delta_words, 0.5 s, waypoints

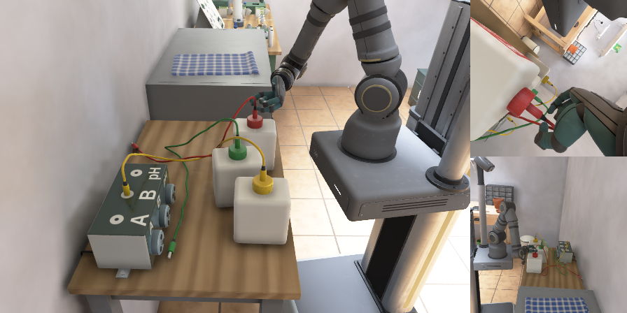R 50 406 818, -90 19 -40, 40 -3 -91, 10, tips 14 23 91, 15 55 91, 5 36 62. Base. Camera 591, 0 57 82, 100 -1 0

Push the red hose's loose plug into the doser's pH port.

R left 1 up 4 away 25 tipaway 2 ccw 1 open 4t500497499i499503500m500500501 B500500500
